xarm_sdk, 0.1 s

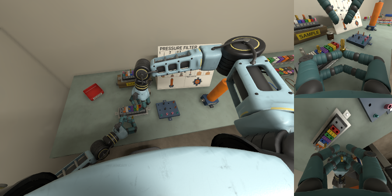R 372 -20 140, -19 15 -97, -70 -71 3, 13, tips 19 -15 131, 19 15 131, -19 15 131, -19 -15 131. L 330 26 64, 61 -76 -22, -78 -63 0, 0, tips 19 7 108, 19 -9 108, -19 -5 107, -19 6 107. Base. Head -11 58. Camera 120 -12 623, 52 -10 -85, -19 -98 0
right.set_servo_cartesian([372.3, -19.6, 139.7, 178.3, 13.9, -44.9])
right.set_gripper_position(101)
right.move_thumb(18.6, -14.7, 131.1)
right.move_index(18.6, 14.8, 131.3)
right.move_middle(-18.6, 15.0, 130.9)
right.move_ring(-18.6, -14.8, 131.0)
left.set_servo_cartesian([329.5, 25.6, 64.4, 179.0, -77.3, -50.4])
left.set_gripper_position(0)
left.move_thumb(18.6, 7.0, 108.1)
left.move_index(18.6, -8.8, 107.6)
left.move_middle(-18.6, -5.2, 107.3)
left.move_ring(-18.6, 5.8, 107.1)
base.move(0.0, 0.0, 0.0)
head.move(-10.9, 58.2)

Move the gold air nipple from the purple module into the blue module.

right.set_servo_cartesian([348.2, 6.0, 131.9, 177.9, 17.0, -51.9])
right.set_gripper_position(97)
right.move_thumb(18.6, -14.7, 131.2)
right.move_index(18.6, 14.3, 131.3)
right.move_middle(-18.6, 14.9, 130.9)
right.move_ring(-18.6, -14.6, 131.1)
left.set_servo_cartesian([329.5, 25.4, 64.4, 179.0, -77.3, -50.3])
left.move_thumb(18.6, 1.8, 104.4)
left.move_index(18.6, -0.9, 101.6)
left.move_middle(-18.6, 1.5, 102.7)
left.move_ring(-18.6, -1.2, 102.1)
base.move(-0.2, -0.2, 0.0)
